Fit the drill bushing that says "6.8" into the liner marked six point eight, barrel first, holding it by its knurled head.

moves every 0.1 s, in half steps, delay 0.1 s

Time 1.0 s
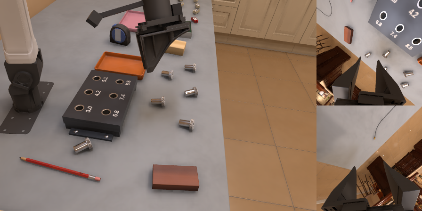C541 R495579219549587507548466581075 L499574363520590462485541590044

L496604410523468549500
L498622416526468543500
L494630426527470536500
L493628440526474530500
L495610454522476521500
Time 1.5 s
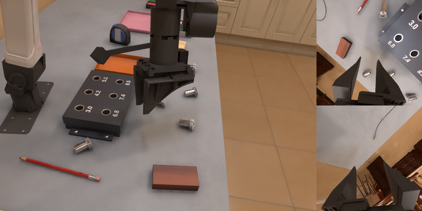C541 R495579219549587507548466581075 L496589347499596473467525591044

L499588468518482512500
L502564480
L504544489510488502500
hold
hold
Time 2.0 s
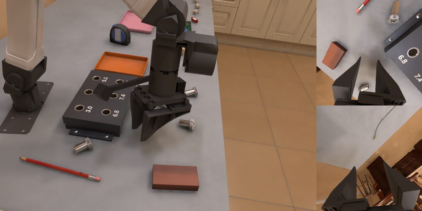C541 R495579219549587507548466581075 L495600342494598480459516590044

L497510499
L489476496504496505500
L481434491503496507500
L461396480502494514500
L444368468501490522500
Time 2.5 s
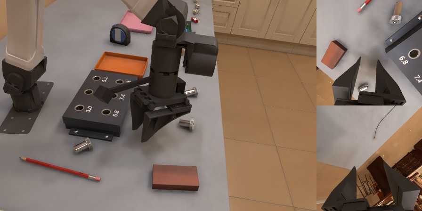C541 R495579219549587507548466581075 L495600342493598481457514589044

L418372462504486529500
L385404463508482542500
L372472467514480553500
L377534473518478556500
L394572483517480549500
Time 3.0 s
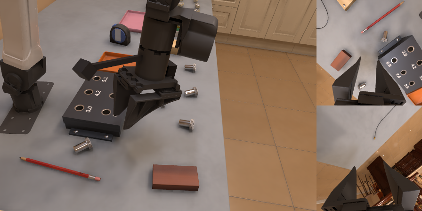C541 R495579219549587507548466581075 L484585336481597483451506587044

L412588493516482541500
L440582498510486528500
L464570498507490516500
L482550495
hold
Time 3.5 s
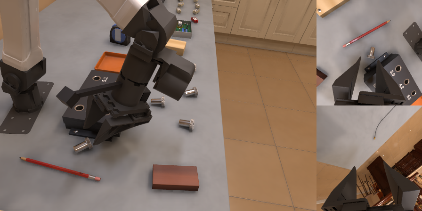C541 R495579219549587507548466581075 L470596336461591489446487583044

hold
hold
L497526508501504502500
L494538520503508501500
L490548526503510501500
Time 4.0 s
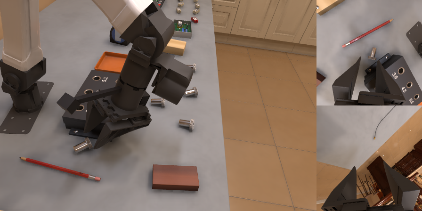C541 R495579219549587507548466581075 L470598336462592489445487583044

L489552529502514499500
L493548525
L497548523503512497500
L495550524
L495552524505512498500
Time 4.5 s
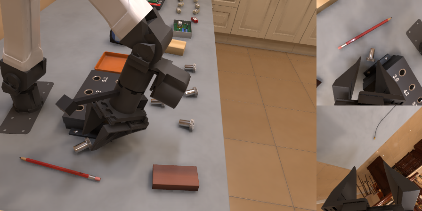C541 R495579219549587507548466581075 L469601337461592489448488584044

hold
L495554524
hold
hold
L499522513510506487500
L502494504514504477500
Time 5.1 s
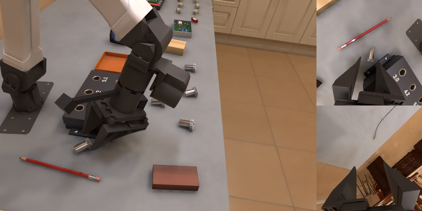C541 R495579219549587507548466581075 L469601337461592488449490585044

L503486501520504465500
L503480503526504456500
L504478500530502448500
L505484502531500445500
L503494507531500447500
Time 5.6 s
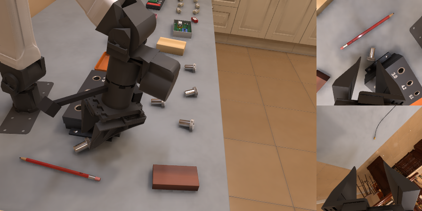C541 R495579219549587507548466581075 L469598336478598497451492587044

L504502509534498448500
L507506510533498446500
L508506509532498444500
L510504509532498443500
L510504509532498443500
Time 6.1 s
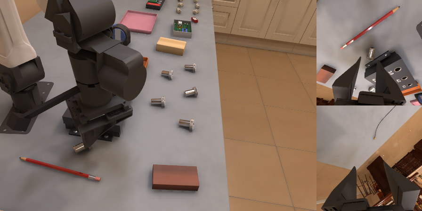C541 R495579219549587507548466581075 L467598336504599512453492588044

L513504510531496441500
L513504510529496441500
L513504510528496444500
L514502511526494449500
L509504520526494460500
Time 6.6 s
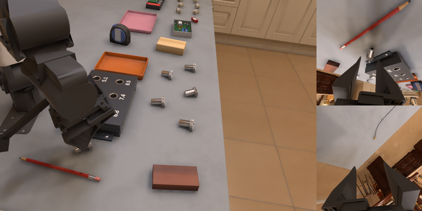C541 R495579219549587507548466581075 L466599336531592526454491588044

L502506530527494473500
L498506531
L494508531
L494508527515496495500
hold
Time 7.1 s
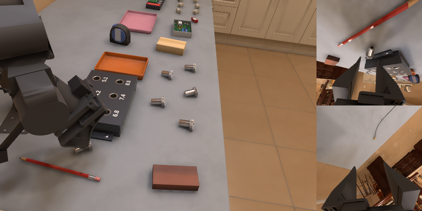C541 R495579219549587507548466581075 L467599338542584535451489586044

L496508517
L507518516509502500500
L517528519
L520538520508504503500
L521540519506504504500
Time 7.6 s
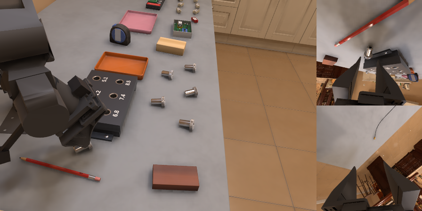C541 R495579219549587507548466581075 L467600339542583537450487586044

L520538515506504504500
L516534511
L512528508
L509524505
hold
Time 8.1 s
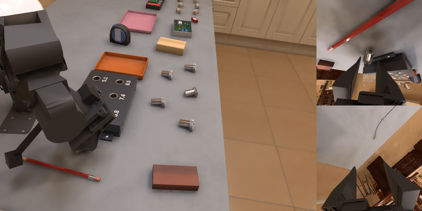C541 R495579219549587507548466581075 L470605341541583538451485586044

hold
hold
hold
L500510509505500502487
hold
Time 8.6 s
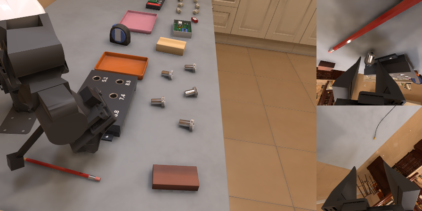C541 R495579219549587507548466581075 L470606341542583537452486586043

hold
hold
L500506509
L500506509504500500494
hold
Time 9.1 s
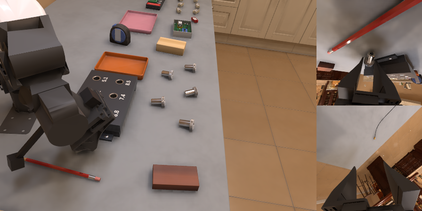C541 R495579219549587507548466581075 L470606341541583538452485586026

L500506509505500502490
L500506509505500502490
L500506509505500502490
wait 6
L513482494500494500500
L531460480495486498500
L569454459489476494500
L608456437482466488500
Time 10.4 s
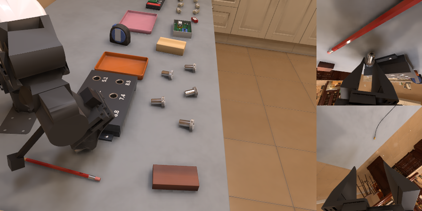C541 R495579219549587507548466581075 L471605341540583539451484585025

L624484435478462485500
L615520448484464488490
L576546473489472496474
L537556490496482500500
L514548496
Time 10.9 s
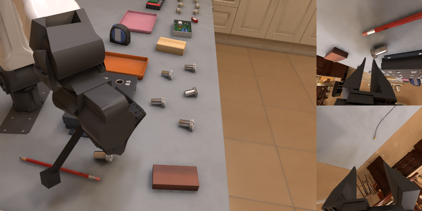C541 R495579219549587507548466581075 L487602333539583540437493577011

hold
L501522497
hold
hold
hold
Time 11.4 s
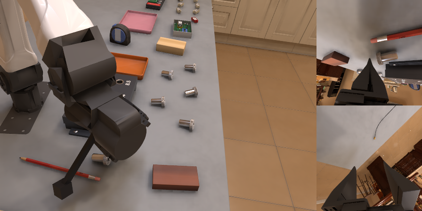C541 R495579219549587507548466581075 L489606332539583540434495575000

L501472497500506511540
L500448496503512521540
L497430493502520534531
L497418488501528543500
L489428490500534550500
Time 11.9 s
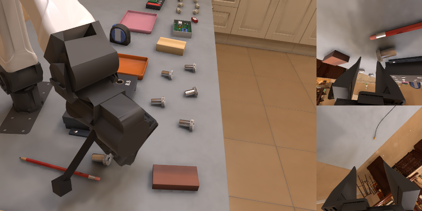C541 R495579219549587507548466581075 L490603332536585539436492576044

L473448499503540557500
L465466504503542562500
L464474503499544564500
L471478499496544561500
L477480497491546559500
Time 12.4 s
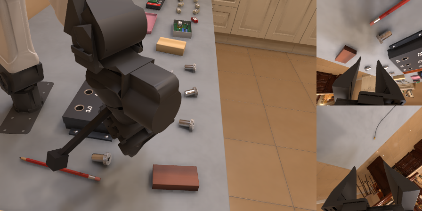C541 R495579219549587507548466581075 L491592330523591533452481586044

L481484495487546556500
L482488495485546555500
L486492493479546553500
L489496494477546552500
L490502493474546551500
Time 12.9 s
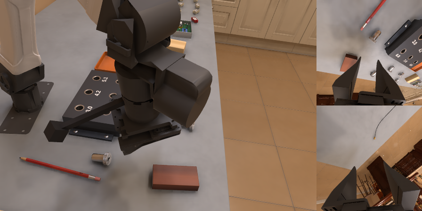C541 R495579219549587507548466581075 L489590329505597525477476594044

L491506495473546549500
L491510495471544548500
L489514496468544547500
L487520499466542548500
L484526503466540548500
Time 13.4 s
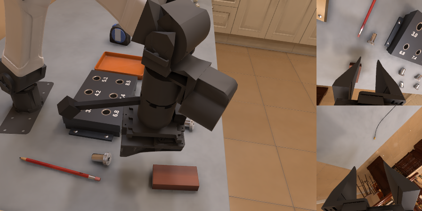C541 R495579219549587507548466581075 L488591328484598513504487599044

L471534508469536549500
L460540513473530547500
L463540510476524539500
L470538507480518529500
L476534506
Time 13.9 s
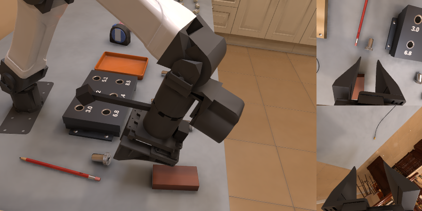C541 R495579219549587507548466581075 L486596329466594505520502598044

hold
hold
L497516499
L497516499
L490524493498498505500
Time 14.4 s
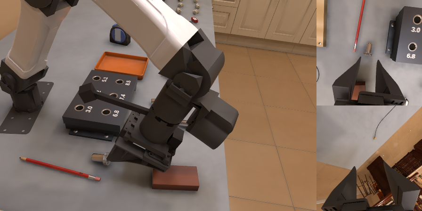C541 R495579219549587507548466581075 L483598330460592502525509596044

L481534486501496506500
L477542486501494508500
L476546484
L481544486501492506500
L485542487
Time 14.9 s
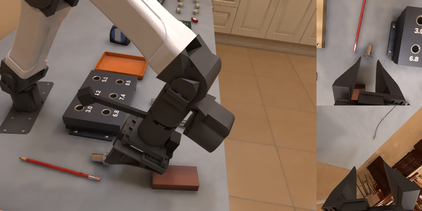C541 R495579219549587507548466581075 L481600329458591502524509597044

L489536490
L492532491
hold
L492522492
hold
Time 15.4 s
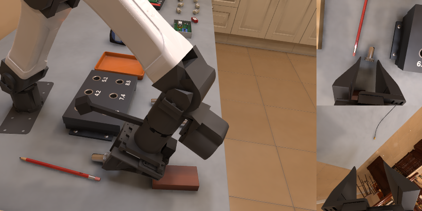C541 R495579219549587507548466581075 L480604328458591500522510597044

hold
L491516495501498506488
hold
hold
L491514495
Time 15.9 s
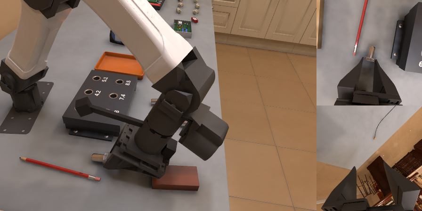C541 R495579219549587507548466581075 L480605328458591500522510597032

hold
L491512495500498504493
hold
L491512495502498504490
L491512495502498504490
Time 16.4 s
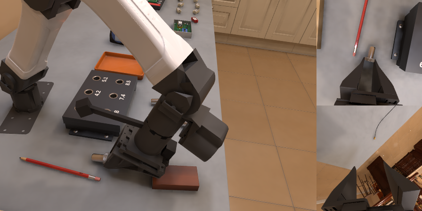C541 R495579219549587507548466581075 L480605328458591500522510597026

L491512495502498504490
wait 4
L495480513498502496500
L499450529496504486500
L506430539491506474500
L511412545485506456500
L515408550482506444500
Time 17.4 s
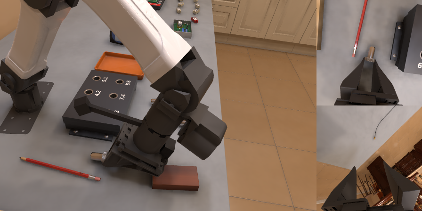C541 R495579219549587507548466581075 L480604330459591500522510597025

L514418553482506438500
L509438555483506437500
L508452558485504437500
L508464558487504436500
L508468558488502433500
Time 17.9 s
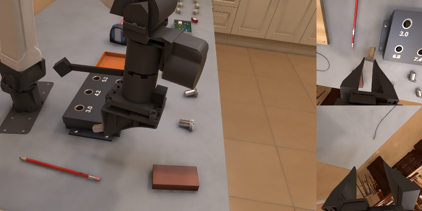C541 R495579219549587507548466581075 L481590337489599490527513596025

L509474555490502432500
L511482554493502433500
L512488552494502433500
L515492550496500432500
L517498549499498433500
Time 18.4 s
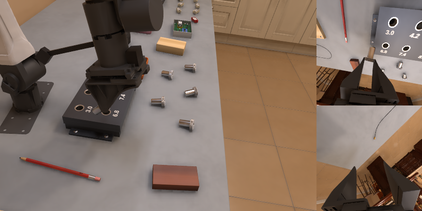C541 R495579219549587507548466581075 L479585346522596483530510595025

L518500547499498433500
L521504543501496436500
L523506538503496442500
L524506531503496453500
L525504522504498463500
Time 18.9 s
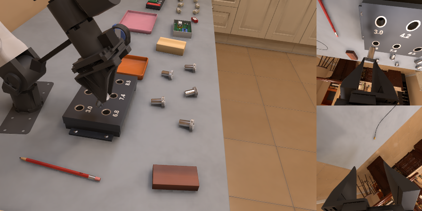C541 R495579219549587507548466581075 L478586354551584482530502595025

L524500516
hold
hold
L511498506
L511496504501498493500
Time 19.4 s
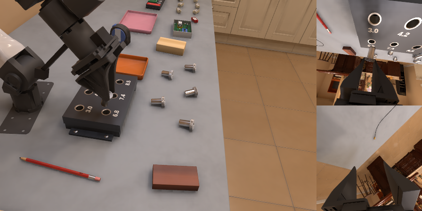C541 R495579219549587507548466581075 L480587356562577483529497596025

L513490499500492496500
L515488494499484498500
L510498493503474501500
L503510497507464501500
L495510504511458500500
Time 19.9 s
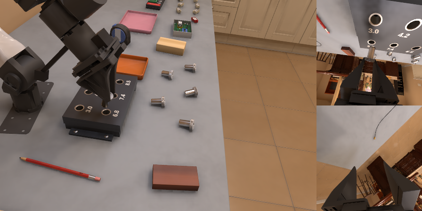C541 R495579219549587507548466581075 L480588355561578486526497596025

L491506510516452497500
L497494514514450492500
L504484514513450490500
L508478514510456487500
L512474512507462486500
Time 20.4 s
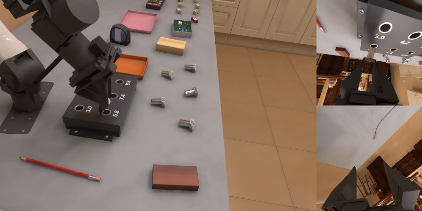C541 R495579219549587507548466581075 L478589355562578502509490599025

hold
hold
hold
hold
L511500504501488493500
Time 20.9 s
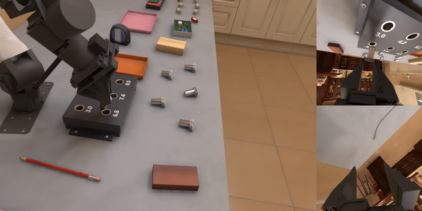C541 R495579219549587507548466581075 L479588356565575512496488599025

L513514505501486488500
L513522505501486488500
L513526505501486488500
L509524505499488487500
L512512501498490486500
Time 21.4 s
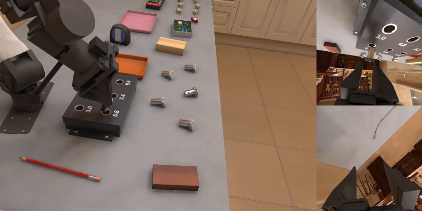C541 R495579219549587507548466581075 L479590357566574516491487599025

L514506498495492483500
L513504499495494478500
L509504500492494473500
L505506502491496465500
L502506504490496456500
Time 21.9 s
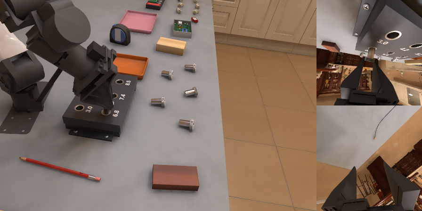C541 R495579219549587507548466581075 L480592356570569515488490599025

L500512504488494453500
L500512504489494459500
hold
hold
hold
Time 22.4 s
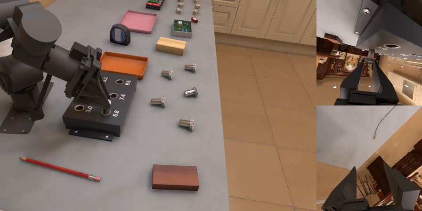C541 R495579219549587507548466581075 L479593357583554512487498599025

L507516501
L505526502
L503534503
L502540504
L499540503
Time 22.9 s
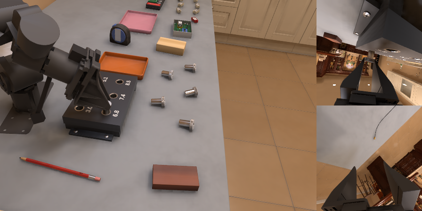C541 R495579219549587507548466581075 L479594357584553512486499599025

L499542503
L499532503
L501522502
L501514502
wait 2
L502502499498498496500
L504492498496496495519
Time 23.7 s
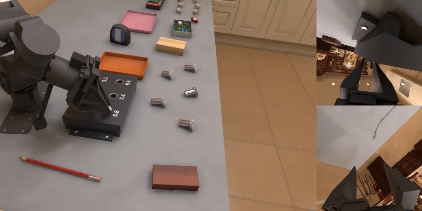C541 R495579219549587507548466581075 L479598357584552513485500599025

L504490498
hold
hold
L503490501
L503474501498496496500
L501454502
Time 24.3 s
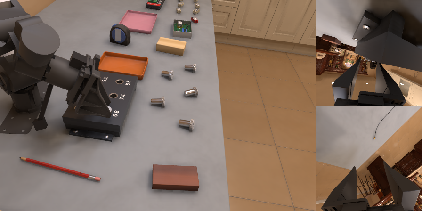C541 R495579219549587507548466581075 L479598357585551513485501599044

L499430503498496496500
L498406501
L492396501498496496500
L485402505
L479422507503496503500
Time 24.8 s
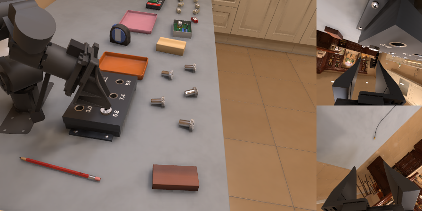C541 R495579219549587507548466581075 L479588356586550512484503599044

L478444510507496506500
hold
L483484512
hold
hold
